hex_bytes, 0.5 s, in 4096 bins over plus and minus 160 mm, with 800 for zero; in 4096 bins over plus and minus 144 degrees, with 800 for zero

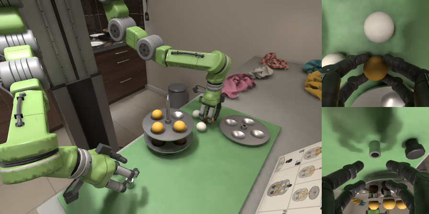R -115 412 303, 42 79 45, -72 0 69, 35, tips 19 -26 147, 18 25 147, -18 25 147, -18 -25 147. L 202 465 609, 0 100 0, 64 0 77, 22, tips 19 19 146, 18 -19 147, -18 -18 146, -18 19 146. Base. Camera 503, -2 55 84, 100 3 0

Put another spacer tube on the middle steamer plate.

800800800800800800B8B8008008008008008008008008008008008007FE7F96AC800800804F1280080080080080080080080080080080E808800800800
